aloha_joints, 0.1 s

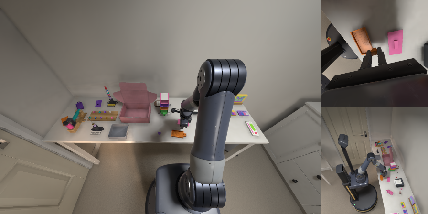R joints 1 39 107 1 34 -82, 433 -3 69, 0 1 -100, 99 -17 0, 19. Torso joints 529. Base. Head 0 49. Camera 20 154 752, 66 0 -75, 0 -100 0
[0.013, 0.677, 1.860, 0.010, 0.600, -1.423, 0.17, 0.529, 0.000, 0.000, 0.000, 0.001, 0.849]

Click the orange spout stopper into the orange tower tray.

[0.056, 0.665, 1.940, -0.008, 0.534, -1.459, 0.00, 0.529, 0.000, 0.000, 0.000, 0.004, 0.850]
